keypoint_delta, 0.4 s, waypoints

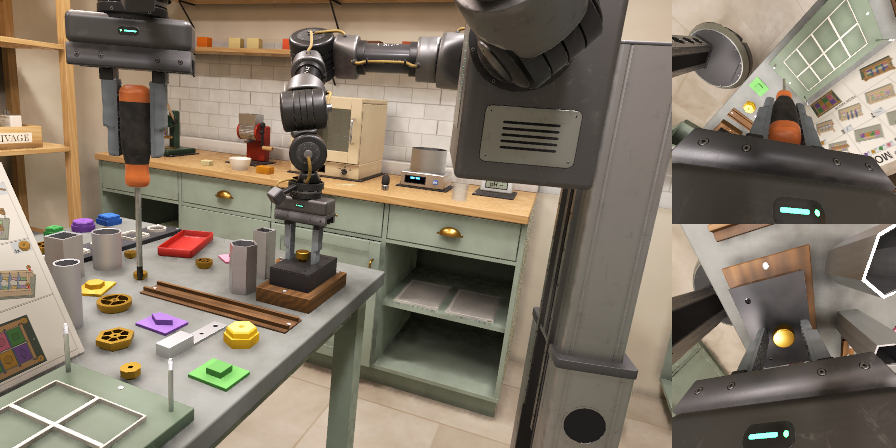R -46 309 964, 0 100 0, -92 0 40, 46. L -200 59 517, 0 100 0, -98 0 -17, 29. Base. Camera 388, 2 24 97, 100 -7 0

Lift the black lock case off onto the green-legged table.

R501498500463500515536500483 L500500500528500505472500495 B500500500
